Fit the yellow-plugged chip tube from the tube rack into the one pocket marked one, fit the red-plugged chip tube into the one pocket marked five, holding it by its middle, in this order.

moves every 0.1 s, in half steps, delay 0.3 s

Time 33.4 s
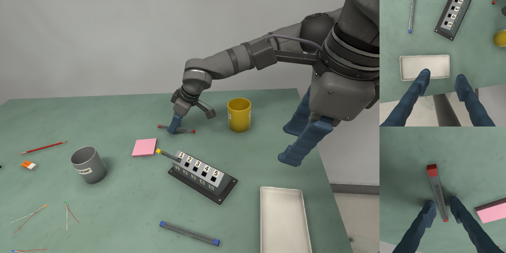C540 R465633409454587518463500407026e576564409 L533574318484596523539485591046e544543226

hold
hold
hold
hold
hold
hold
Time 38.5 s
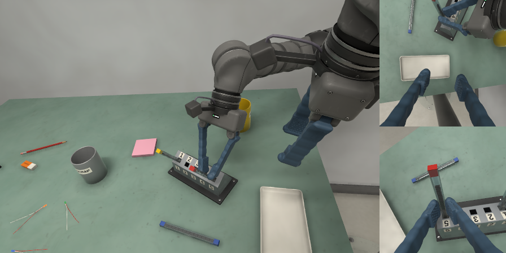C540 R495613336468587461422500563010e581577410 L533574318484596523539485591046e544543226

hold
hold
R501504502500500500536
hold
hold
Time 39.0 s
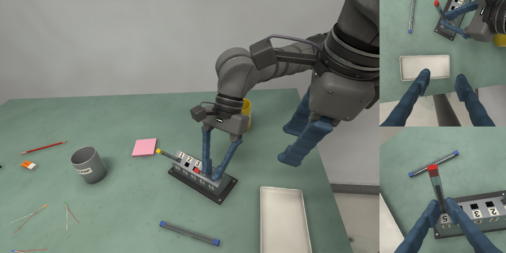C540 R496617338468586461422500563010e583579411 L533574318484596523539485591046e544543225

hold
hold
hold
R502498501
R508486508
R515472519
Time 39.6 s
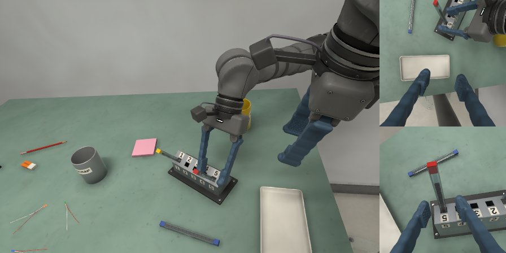C540 R496617338468586461422500563047e583579412 L533574318484596523539485591046e544543226

R525450532
R535436544
R541426551
R543424552
R537434546
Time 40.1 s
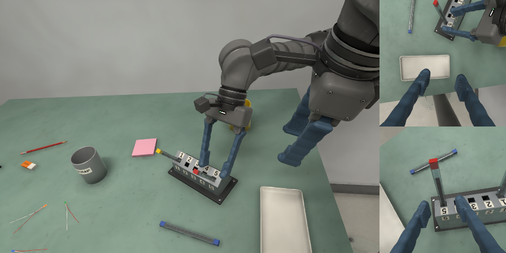C540 R500611342468586461423500563047e584577417 L533574318484596523539485591046e544543225

R530446535
R518468522
hold
R503494503
hold
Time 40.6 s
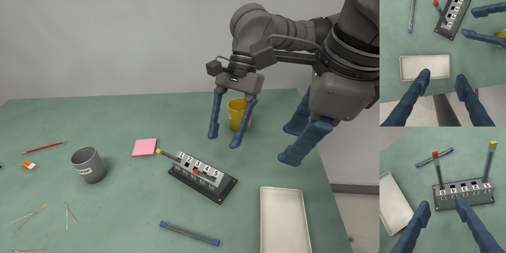C540 R507598351468586461423499563047e587571427 L533574318484596523539485591046e544543225

hold
R500500500
hold
hold
hold
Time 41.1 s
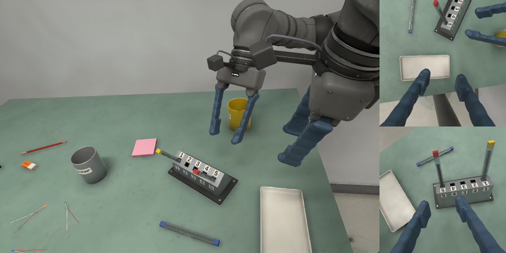C540 R507597351468586461422500563047e587571428 L533574318484596523539485591046e544543226

hold
hold
hold
hold
hold
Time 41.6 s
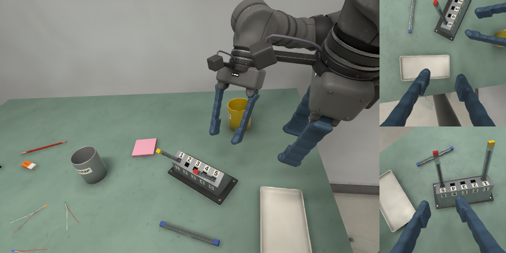C540 R507597351468586461422500563047e587571428 L533574318484596523539485591046e544543226

done
